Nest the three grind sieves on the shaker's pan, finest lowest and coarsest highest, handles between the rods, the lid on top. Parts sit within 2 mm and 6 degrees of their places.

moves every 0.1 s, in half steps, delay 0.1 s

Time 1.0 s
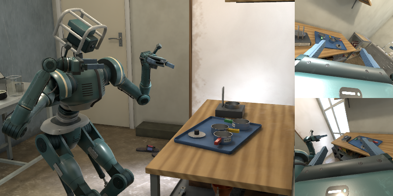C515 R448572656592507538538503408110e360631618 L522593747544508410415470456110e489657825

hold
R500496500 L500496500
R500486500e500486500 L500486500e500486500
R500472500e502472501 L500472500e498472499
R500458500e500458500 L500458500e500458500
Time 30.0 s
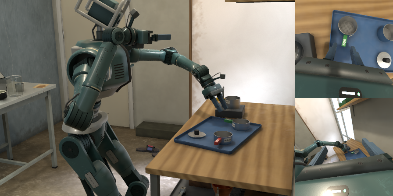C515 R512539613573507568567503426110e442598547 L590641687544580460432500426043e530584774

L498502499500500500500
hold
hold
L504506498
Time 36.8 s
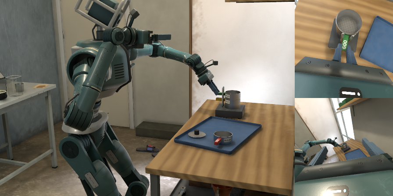C515 R512539613573507568567503426110e442598547 L592633733556580481465502406015e509577796

L500504500
L500506500
hold
L500500500500500500500
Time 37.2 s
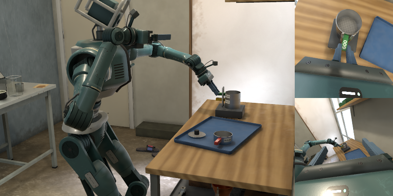C515 R512539613573507567567503426110e442598547 L592633733557580480465501406015e509577797

hold
hold
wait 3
L500500500502500501527
hold
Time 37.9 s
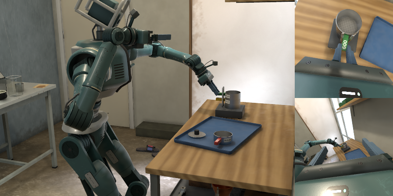C515 R512539613573507568567503426110e442598547 L592633733556580481465502406025e509577797

L500500500
hold
hold
hold
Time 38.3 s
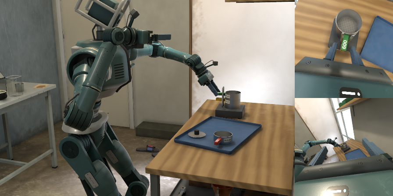C515 R512539613573507568567503426110e442598547 L592633733556580481465502406042e509577796

hold
L496488502
L490472502
L482448490500498500500
L475430474500494500484
L472444443500488500500
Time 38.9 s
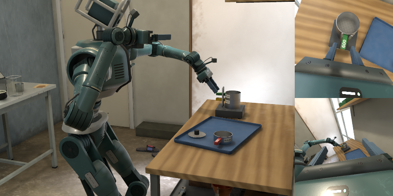C515 R512539613573507568567503426110e442598547 L589625732557580481466502406042e508575797

L474472413500480500500
L480496394500478500500
L482506391500478500500e585498418
L482512391499476502500
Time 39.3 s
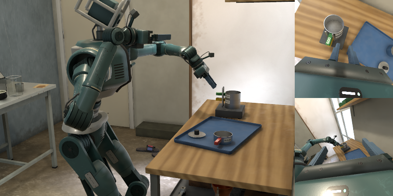C515 R512539613573507567567503426110e442598547 L585620713559580489479502402026e523575785

L482514391499476502500
L482520391499478502500
L483524394500478500500
L481528395500478500500
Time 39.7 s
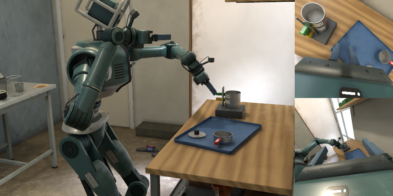C515 R512539613573507567567503426110e442598547 L581624687559580501498502400026e537578762

L481530395499478502500
L481534395499478502500e523518373
L483538396498478499500e512518374
L483540396498480499500
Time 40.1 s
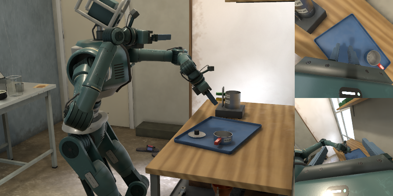C515 R512539613573507567567503426110e442598547 L577630668558581509513502401026e543582735

L482542398500480500500
L480540402499480502500
L482538409499482502500
L487530429498486499500
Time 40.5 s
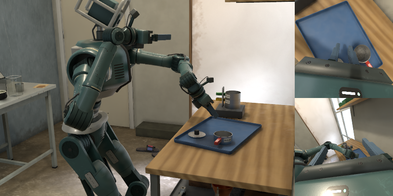C515 R512539613573507567567503426110e442598547 L573639645556581519530501405026e539587709

L492522451498492499500
L497510476500496500500
L499504492
hold
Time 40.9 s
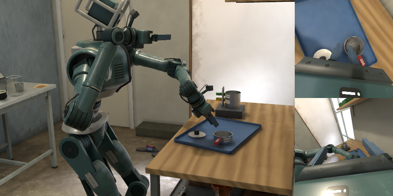C515 R512539613573507567567503426110e442598547 L572642638555580521534502406026e535589701

L500500500
hold
L509510502
L519524503
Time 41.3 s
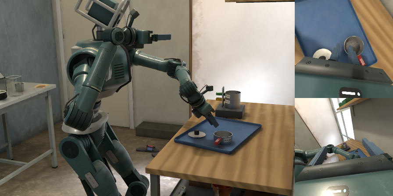C515 R512539613573507568567503426110e442598547 L573643638556580521534501406026e535589701

L523536504498502499500
L520540504
L515540504
L509536502
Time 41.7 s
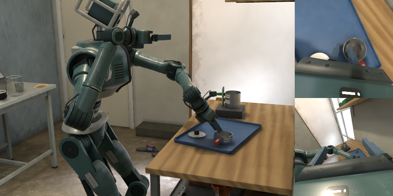C515 R512539613573507568567503426110e442598547 L577652639556580520533501406026e534593701

L504522501
hold
hold
L500500500500500500474
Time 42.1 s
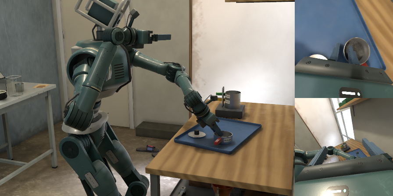C515 R512539613573507567567503426110e442598547 L577653639556580520533501405025e534594701

hold
hold
hold
hold
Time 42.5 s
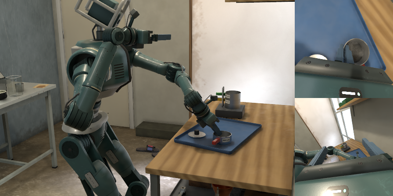C515 R512539613573507568567503426110e442598547 L577653639556580520533501406004e534594701

hold
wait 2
L500484500
L500464500
L503434505500502500500
